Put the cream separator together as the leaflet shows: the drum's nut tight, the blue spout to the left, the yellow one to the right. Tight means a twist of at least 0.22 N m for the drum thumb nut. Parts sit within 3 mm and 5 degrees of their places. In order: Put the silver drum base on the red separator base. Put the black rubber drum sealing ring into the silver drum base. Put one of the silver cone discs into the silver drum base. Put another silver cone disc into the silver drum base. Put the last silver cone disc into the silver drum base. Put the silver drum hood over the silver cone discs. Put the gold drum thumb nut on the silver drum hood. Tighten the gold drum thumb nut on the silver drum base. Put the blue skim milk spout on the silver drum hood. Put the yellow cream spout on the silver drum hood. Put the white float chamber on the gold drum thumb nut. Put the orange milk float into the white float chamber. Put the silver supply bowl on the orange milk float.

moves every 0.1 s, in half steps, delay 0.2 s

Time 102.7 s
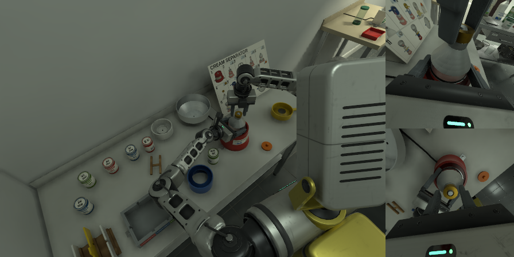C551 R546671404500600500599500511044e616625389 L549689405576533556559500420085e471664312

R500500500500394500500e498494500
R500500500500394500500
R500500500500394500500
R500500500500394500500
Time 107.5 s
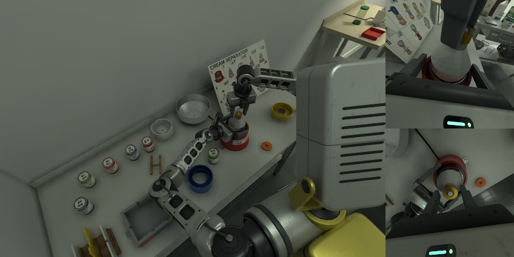C551 R546671403500600500598500520048e617625389 L549689405576533556559500419106e471664312

R488458481518492504500 L431478467500496500500
R479472470526486506500 L418474478500492502500
R475484464529484509500 L412472514498484504500
R474490461531486511500 L415472550493476505500
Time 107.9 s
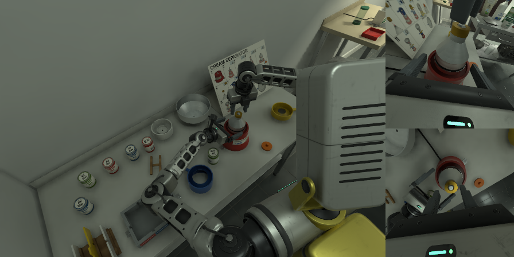C551 R545664402499600507597500523048e617621388 L539686400575533557561500420106e464662305

R472494461531486511500 L419474573493470507500
R472496459529484511500 L420474577493470507500e503444530
R472496457529484513500 L417472570491470505500
R472496459529484513500 L412468558491468505500
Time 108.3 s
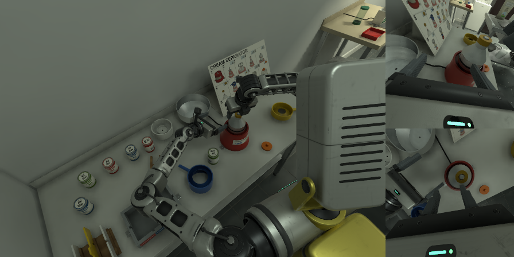C551 R539662393489595530594500534048e616618388 L520680409563538568573500432106e460654304

R470498459529486513500 L407466525491468505500
R470498457529486515500 L404460491493468505500
R470496455529484517500 L412460455491470505500
R470496457529484517500 L426466433491470505500
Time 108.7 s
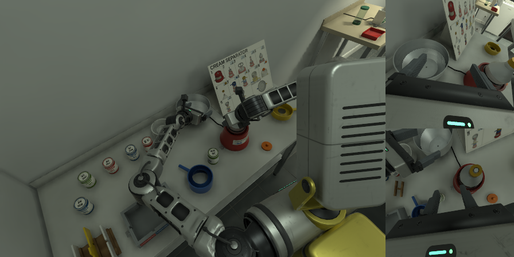C551 R533661384476584548589500545048e612615387 L501673420544545578587499451106e460642307

R470498457527486517500 L437470420490470503500
R472498459525486516500 L446474413490470501500
R479498466519488514500 L454478411490470501500
R484498474513492509500 L462482416490474501500
